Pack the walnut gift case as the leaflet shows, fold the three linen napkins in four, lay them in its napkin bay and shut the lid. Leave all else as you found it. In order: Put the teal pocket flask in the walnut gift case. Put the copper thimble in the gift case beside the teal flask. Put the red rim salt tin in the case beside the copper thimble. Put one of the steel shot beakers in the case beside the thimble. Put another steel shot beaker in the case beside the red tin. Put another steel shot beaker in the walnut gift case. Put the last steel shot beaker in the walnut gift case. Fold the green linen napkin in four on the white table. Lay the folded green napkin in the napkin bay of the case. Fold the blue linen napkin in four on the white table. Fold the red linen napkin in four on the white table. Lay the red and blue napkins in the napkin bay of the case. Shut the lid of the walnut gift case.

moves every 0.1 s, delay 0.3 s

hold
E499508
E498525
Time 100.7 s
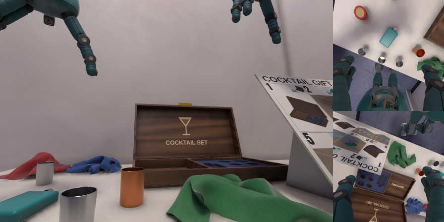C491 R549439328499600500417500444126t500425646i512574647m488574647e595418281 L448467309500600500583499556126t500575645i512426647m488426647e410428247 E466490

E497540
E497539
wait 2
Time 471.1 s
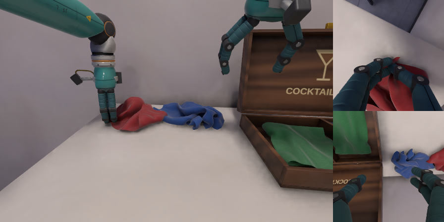C522 R545510334504591542401499512088t500447646i512552647m488552647e590430260 L459549357499600497474503596000t500508646i512499647m488498646e429473292 E506522

L501480497501498498500
L501478496501496497500
L502477495501495496500
L502476494501495496500e486481495
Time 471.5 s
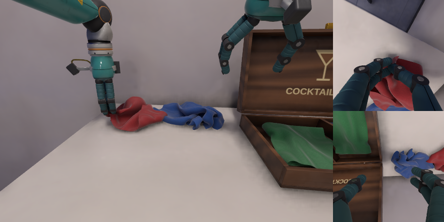C522 R545510334504591542401499512088t500447646i512552647m488552647e590430260 L459541356501600500472500596000t500508646i512499647m488498646e424467291 E506522

L503475494501495496500e487481494
L503476494501494496500e487484494
L502477495501495496500e488486493
L502480495501495496500
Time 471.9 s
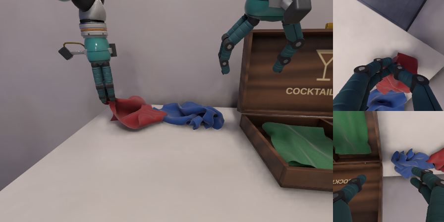C522 R545511334504591542401499512088t500447646i512552647m488552647e590430260 L460530354507600503465500594000t500507646i512499647m488498646e418459289 E506522

L501485497501496497500
L501491498
hold
hold
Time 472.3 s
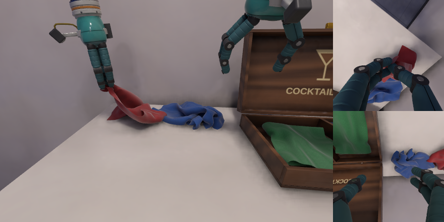C522 R545510334504591542401499512088t500447646i512552647m488552647e590429260 L461521352512599505458500591000t500507646i512499647m488498646e413454287 E506522

hold
hold
hold
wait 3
R499500499500499500500t500502500i500498500m500499500 L500497499501499499500
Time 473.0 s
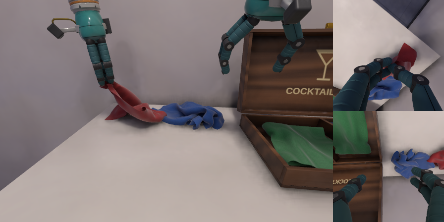C522 R545510334504591542401499512088t500447646i512552647m488552647e590429260 L461520352512599505458500591000t500507646i512499647m488498646e413454287 E506522

R497498497501498500500t500510500i500490500m500490500 L501493498501498499500
R494496495502497500500t500512500i500488500m500488500 L502486497501497499500
R491495494502496500500i500488500m500488500 L503480497501496498500
R488493492503494500500t500505499i500488500m500488500 L503472496501495497500
R486491490504492499500t500503499i500488500m500488500 L504468494501493497500
R486490488503492499500t500506500i500488500m500488500 L505465494502493497500
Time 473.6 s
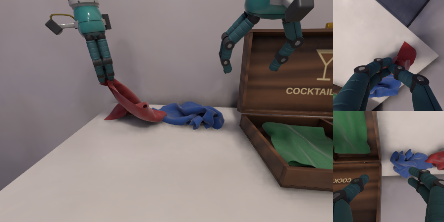C522 R543509332503590544400499509069t500456646i512543647m488542647e591428259 L462516351513599507455500589000t500507646i512499647m488498646e411450285 E506522

R486491488503492500500t500511500i500495500m500495500 L505465494502493497500
R485491488504491500500t500512500i500495500m500496500 L504464494502493496500
R484492488504491500500t500503499i500496499m500496499 L504465493502493496500
R484493487504491501500t500509498i500489498m500489498e500493494 L504465493502493497500
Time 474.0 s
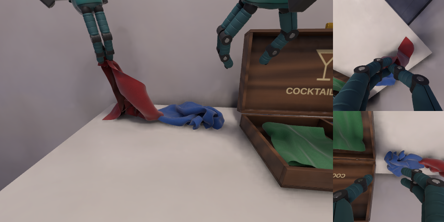C522 R537505328499588548400500498050t500462646i512529647m488529647e591426256 L464502348517598511446500584000t500507645i512499647m488498646e408444282 E506522

R484494486504491501500t500503500i500498500m500498500 L503465493502493497500
R483495485504490501500t500510498i500495499m500495499 L503465493503494497500
R482497484504490501500t500499501i500504501m500505501 L503467492503494497500
R482497484505490502500i500504501 L503467492503494497500
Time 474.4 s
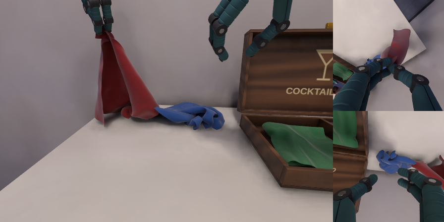C522 R530502323491584553401500484032t500473644i512522646m488522646e592423254 L466486346521596516438500578000t500507645i512499647m488499646e406437278 E506522

R482497483505489502500 L502467491503493497500
R482497482504489502500m500502500 L502469490503493497500
R481498482504489502500 L502471488503493497500e495485487
R481499483504489502500 L502474487503493497500t500476486
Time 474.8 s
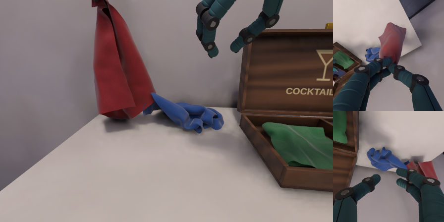C522 R522500316482580557405500470034t500474645i512525646m488525647e593422252 L467472342523595523431500572000t500507645i512499647m488499646e404431273 E506522

R481500483504489502500e499499500 L502477486503493497500
R482499483504490502500 L502480485503493497500
R482500483503490502500 L502482484504493497500
R484501484502491502500 L502485485504493497500
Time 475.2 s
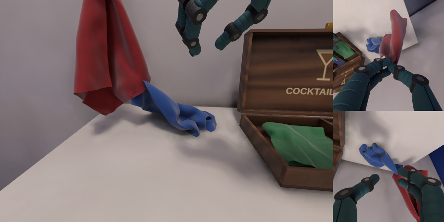C522 R514499309470576558411500454036t500473645i512526647m488526647e594422252 L468460337525592530423500564000t500507645i512499647m488499646e402425268 E506522

R486500487502492502500 L501488486503494498500
R489500491502494502500 L501492490501496499500
R493501494501496501500 L501494494501497499500
R497501497 L501497497
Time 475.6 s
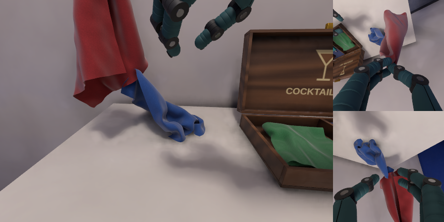C522 R506499302460572557418500442036t500473645i512526647m488526647e593423253 L469452331525589538417500556000t500507645i512499647m488499646e398422263 E506522

hold
hold
hold
hold
